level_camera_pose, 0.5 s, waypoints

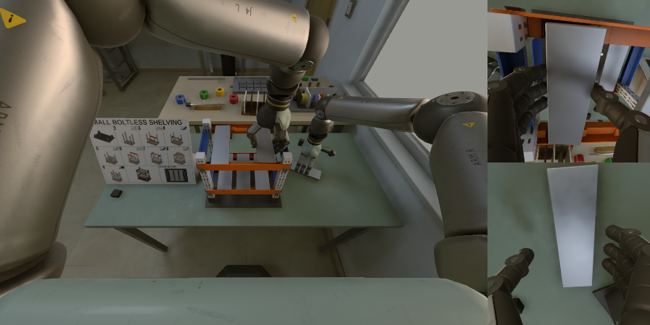R 292 631 492, 0 100 -1, -45 -1 -89, 86, tips 0 -53 145, 23 51 147, 0 51 147, -23 50 147. L 70 388 379, -10 100 0, -100 -10 -2, 49, tips 0 35 145, 23 -32 146, 0 -32 146, -23 -32 147. Base. Head 0 52. Camera 1417, 0 79 62, 100 0 0
R573658373500600499455499411086t500500500i500500500m500500500r500500500 L518597345490600500400490498049t500500500i500500500m500500500r500500500 B500500500 E500500

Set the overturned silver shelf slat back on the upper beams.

R573658373501600499455499411086 L518590345490600500400490498034t500474493i500516497m500516497r500515497
